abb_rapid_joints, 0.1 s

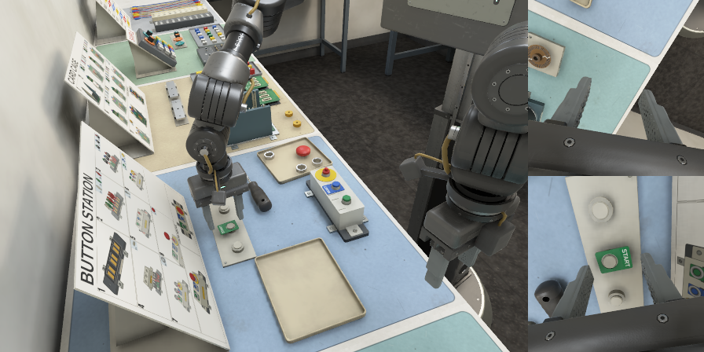R joints 82 -3 -125 42 -60 19 63, 636 -116 43, 0 0 -100, 98 -20 0, 56. L joints 101 40 -117 110 -69 1 -117, 486 292 171, 0 0 -100, -100 10 0, 56. Torso joints 860. Base. Camera 862 434 617, -41 -67 -62, -82 57 -8
T_ROB_R: MoveAbsJ [82.0,-2.8,-125.0,41.6,-59.8,19.4,63.5], vmax, fine, tool0;
T_ROB_R: g_MoveTo 55.9;
T_ROB_L: MoveAbsJ [101.0,39.9,-116.7,110.2,-68.8,1.4,-116.9], vmax, fine, tool0;
T_ROB_L: g_MoveTo 56.5;
Set_torso [860.2];
Set_base [0.0,0.0,0.0];

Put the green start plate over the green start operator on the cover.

T_ROB_R: MoveAbsJ [80.3,-3.7,-125.9,38.9,-58.9,19.9,62.7], vmax, fine, tool0;
Set_base [0.1,0.0,0.0];
